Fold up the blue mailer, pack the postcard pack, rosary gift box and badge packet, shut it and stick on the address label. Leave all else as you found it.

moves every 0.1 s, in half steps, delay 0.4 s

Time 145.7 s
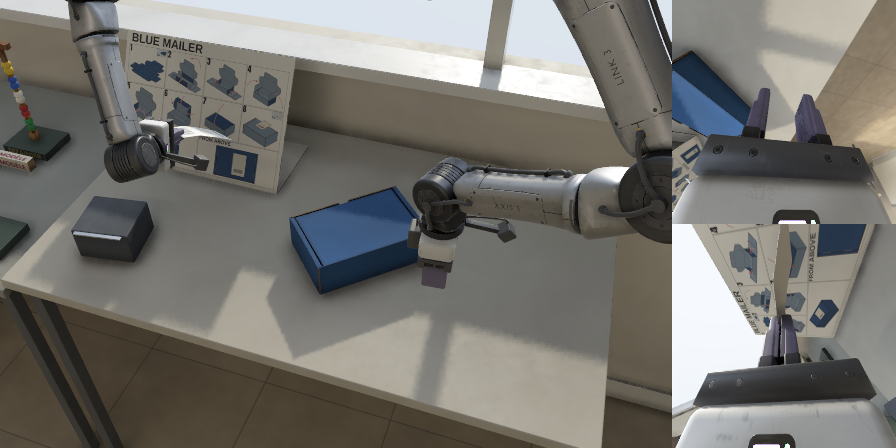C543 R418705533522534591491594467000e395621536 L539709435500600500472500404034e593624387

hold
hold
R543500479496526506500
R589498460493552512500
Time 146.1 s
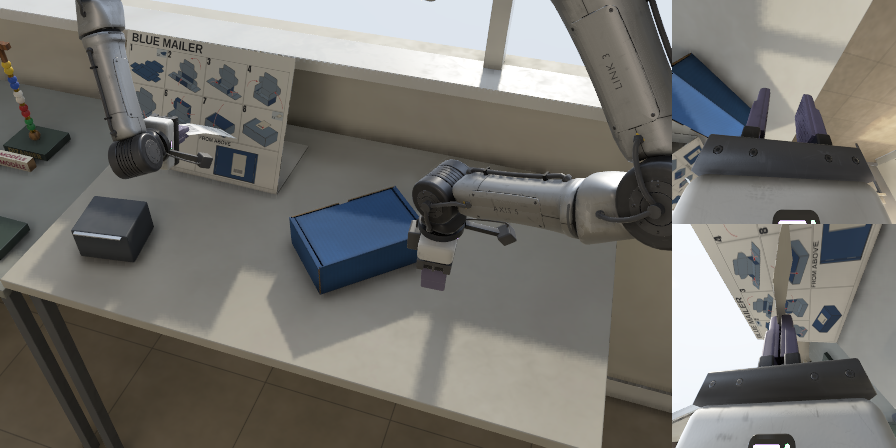C543 R419705534523534591491594467000e396621537 L539709434500600500472500404034e593624387

R607498454492562515500
R604498453492562517500
R600498450495562518500
R600498450499562516500
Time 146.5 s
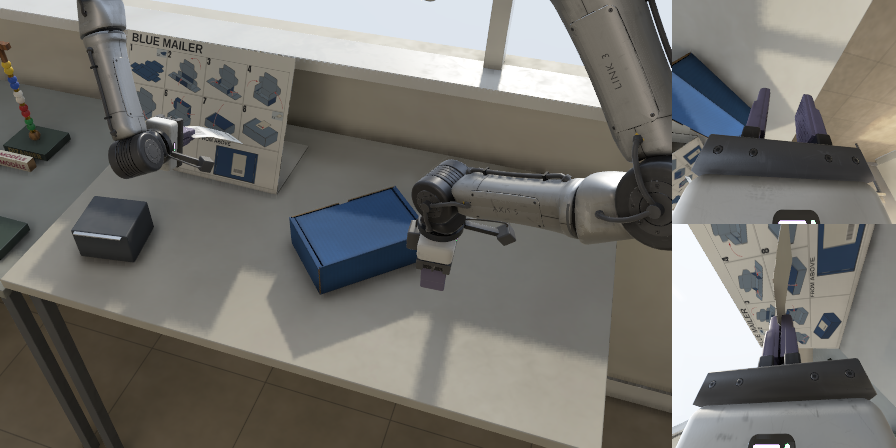C543 R428704529538538584480592467000e398622539 L539709434500600500472500404034e593624387

R600498450501564515500
R599500451501564515500e522504532
R597500452501562517500
R598498449506562517500
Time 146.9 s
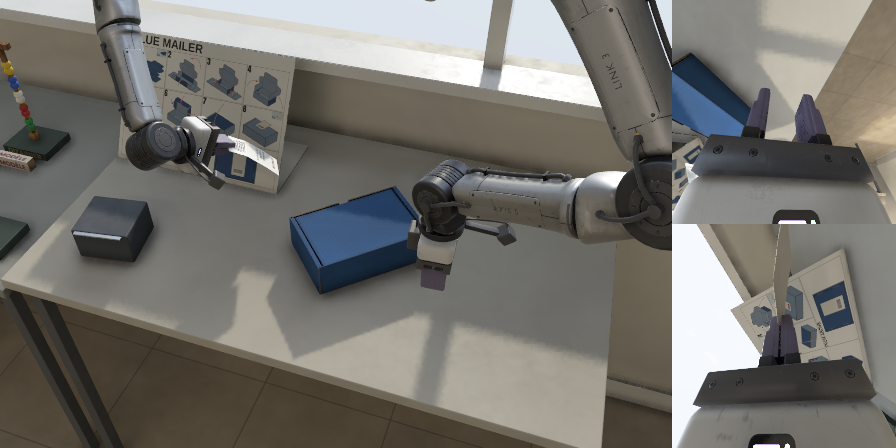C543 R451704518566548558456587479000e402624546 L539709434500600500472500404034e593624387

R598498449507564514500
R596498450507564514500
R596498450510562513500
R596498450512562512500
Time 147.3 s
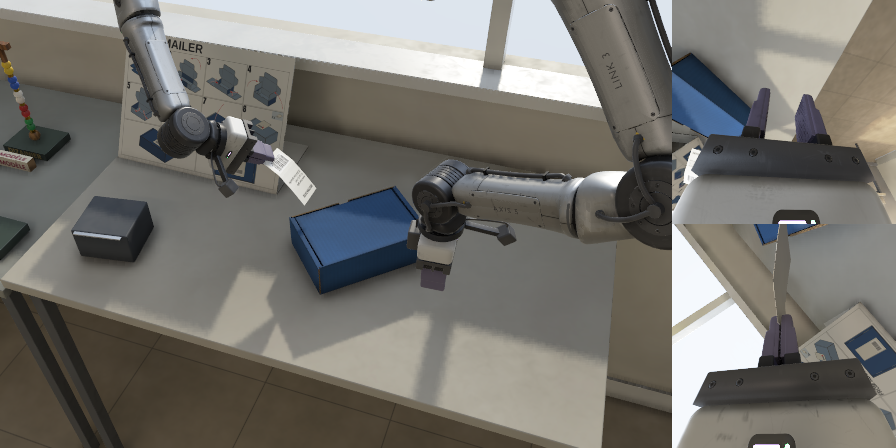C543 R472704508579556524441580505000e408626553 L539709434500600500472500404034e593624387

R593496449512562512500
R585496455511558510500
R553498473507536506500
R518500491503514501500
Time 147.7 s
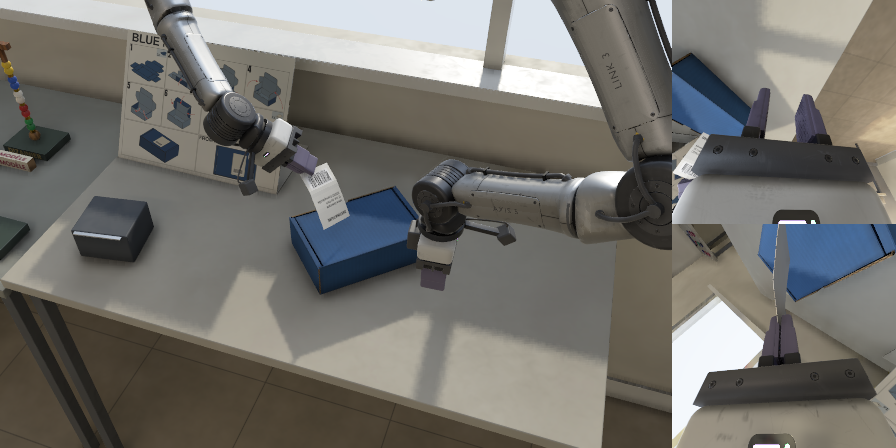C543 R493704497576564492444573540000e420631559 L539709434500600500472500404034e593624387

hold
hold
hold
hold
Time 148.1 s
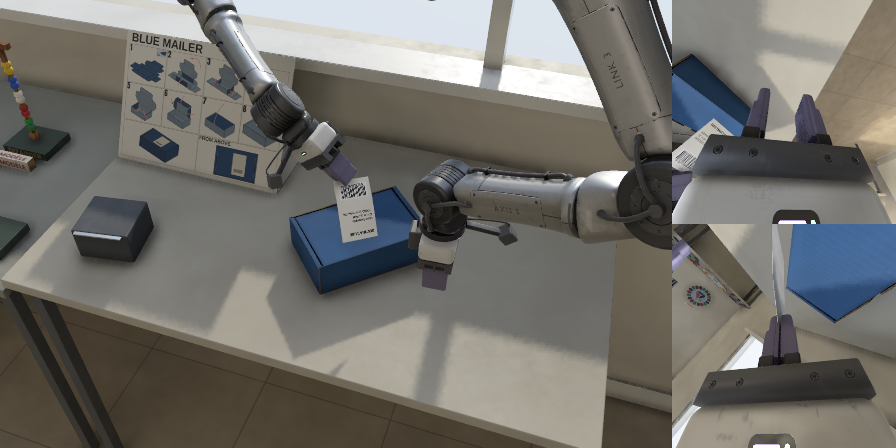C543 R505703490569568475454567558000e434635564 L539709434500600500472500404034e593624387

hold
hold
R501524502
R500548504500498500500
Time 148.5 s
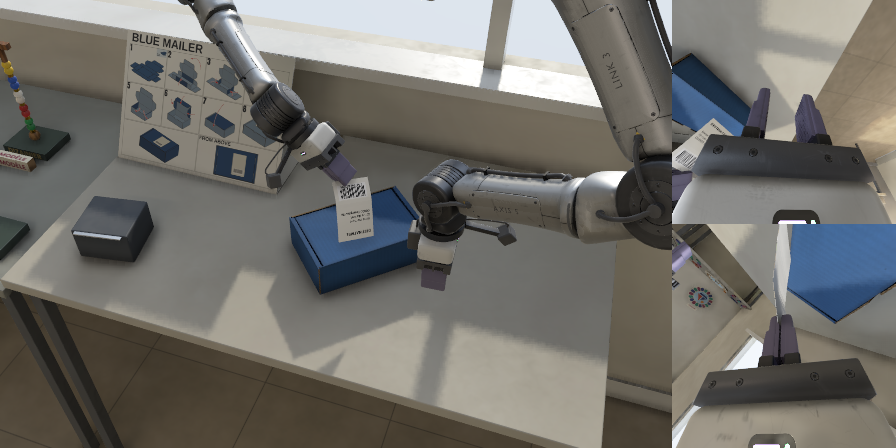C543 R505703490569568475455568558000e434635564 L539709434500600500472500404034e593624387

R500546504
R496536506
R491536518
R489538527
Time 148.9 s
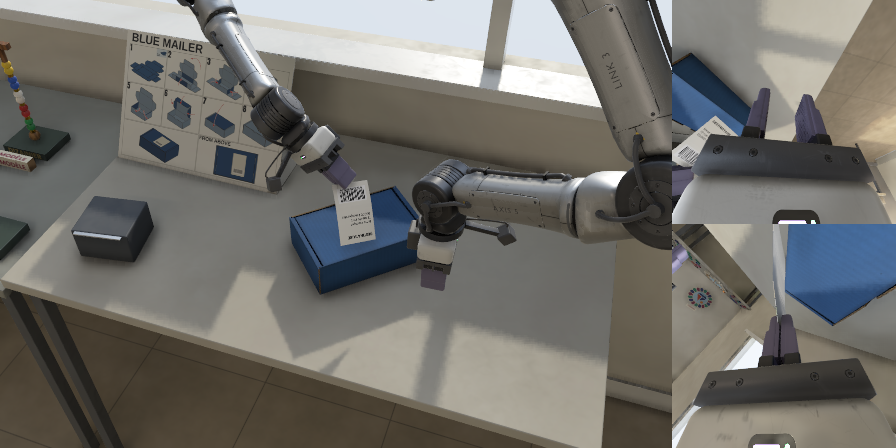C543 R505708491569568475454568558000e434636562 L539709434500600500472500404034e593624387

R487540528
R489540523
R492538517
R496534511
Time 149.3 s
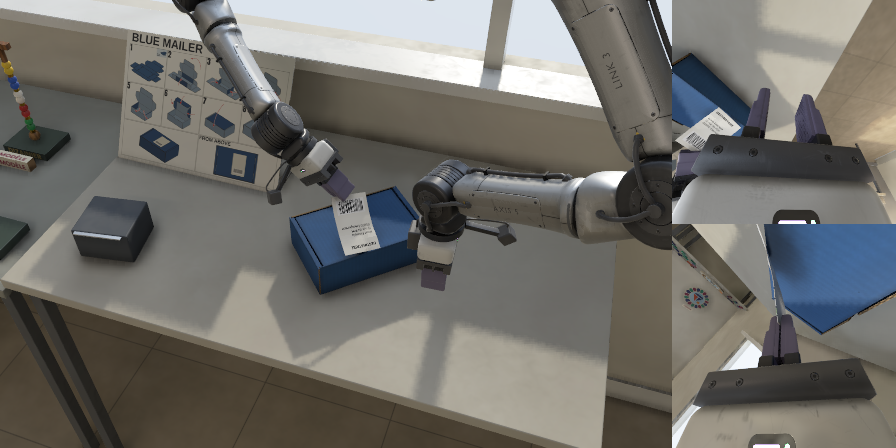C543 R503717494569568475454568558000e434637560 L539709434500600500472500404034e593624387

R498526505
R498520501500500500515
R500512500
hold
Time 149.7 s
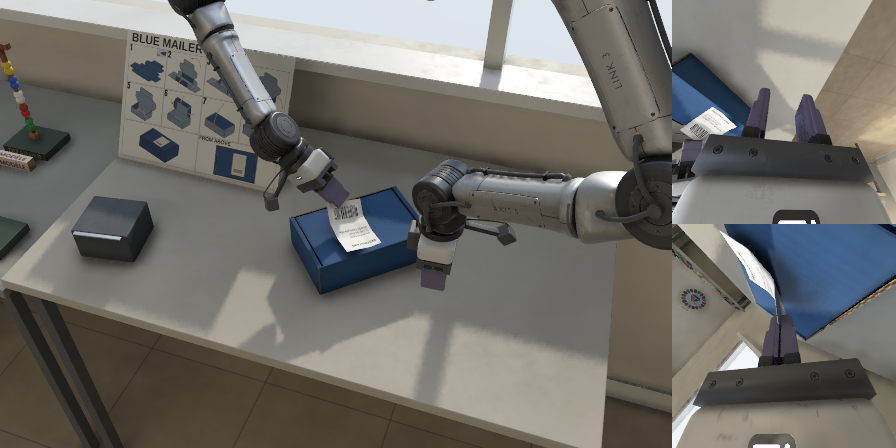C543 R502725498569568475454568558000e433638558 L539709434500600500472500404034e593624387

hold
hold
hold
hold
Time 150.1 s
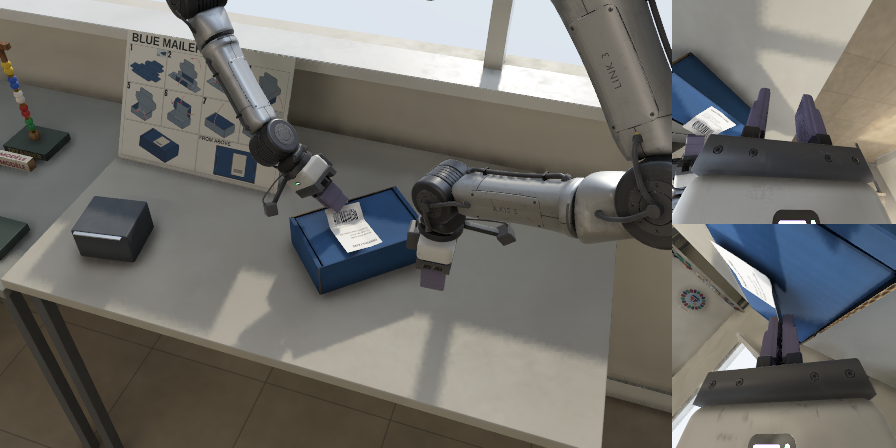C543 R501728498569568475454568558012e434639556 L539709434500600500472500404034e593624387

hold
hold
hold
R499500503
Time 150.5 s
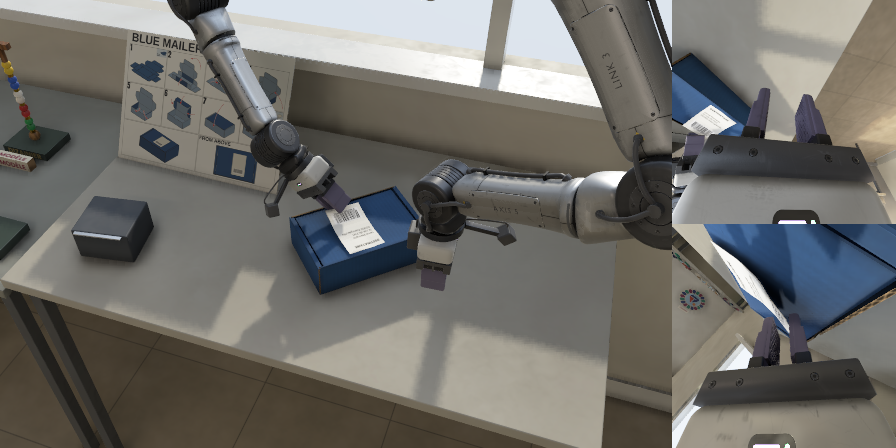C543 R502728498569568475454568558015e434639556 L539709434500600500472500404034e593624387

R494498516
R487492533
R480476547502502504500
R482462546504504505500
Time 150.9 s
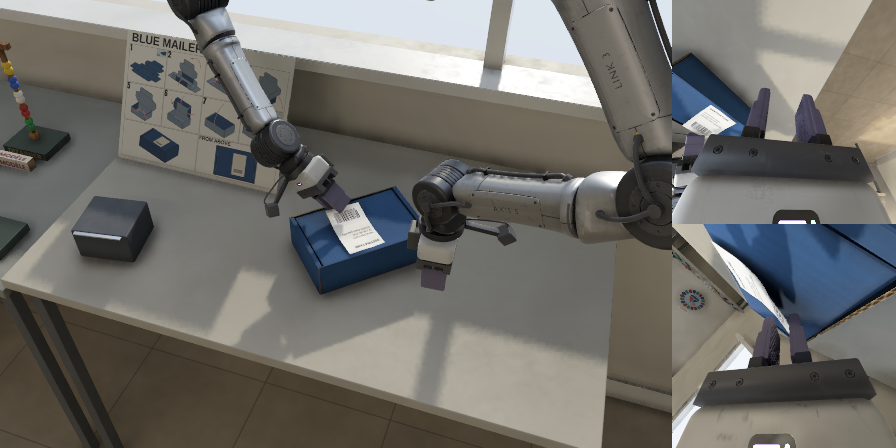C543 R501728499569568475454568558015e434639556 L539709434500600500472500404034e593624387

R495470518508508512500e523478553
R509488482512512521500e576498548
R518496467516514525500e607508540
R517498461520518533500e626512527
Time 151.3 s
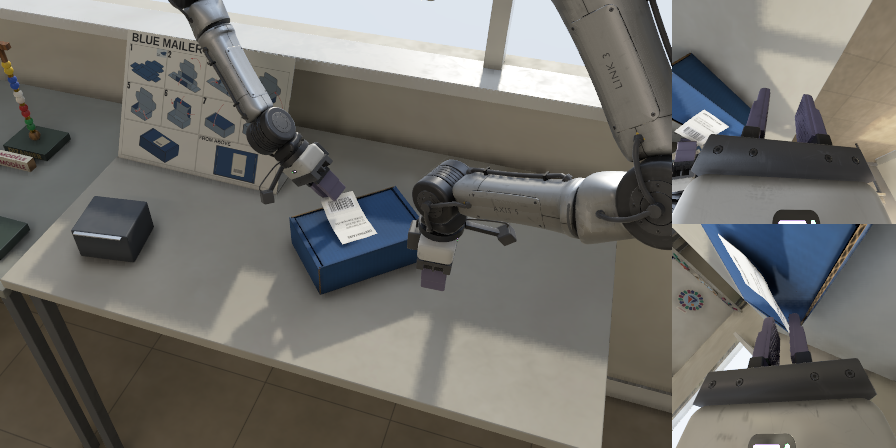C543 R498723508567570476454566559015e430633564 L539709435500600500472500404034e593624387

R517502457524522542500e641516508
R521504450528526544500
R521504446529528546500
R519502447529526546500
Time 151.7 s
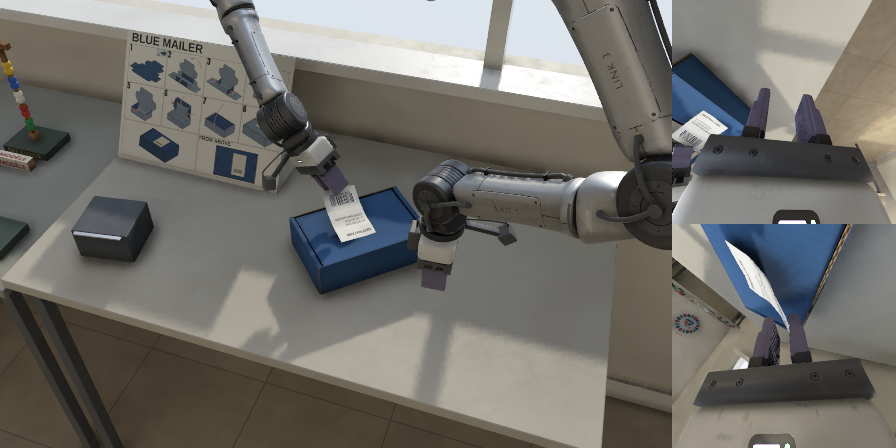C543 R500721502550584479449549571015e451634573 L539709434500600500472500404034e593624387

R522502448529526546500
R516500459521520534500
R510498480510508515500
hold
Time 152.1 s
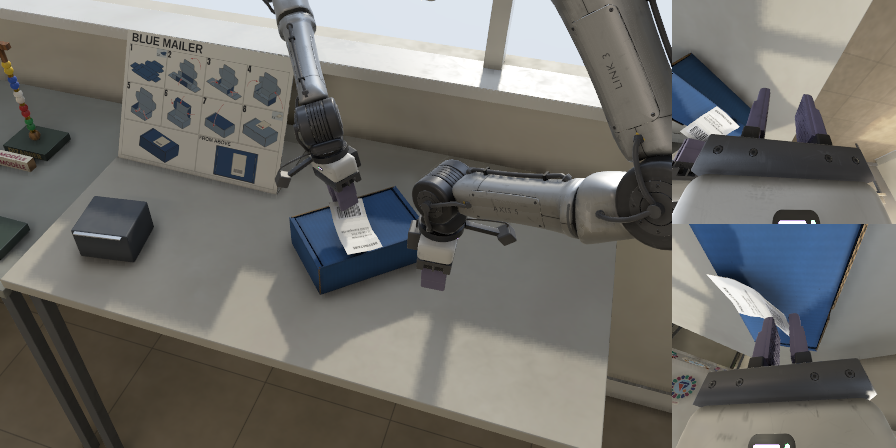C543 R504722492516598492454515588015e481638566 L539709434500600500472500404034e593624387

hold
hold
hold
hold
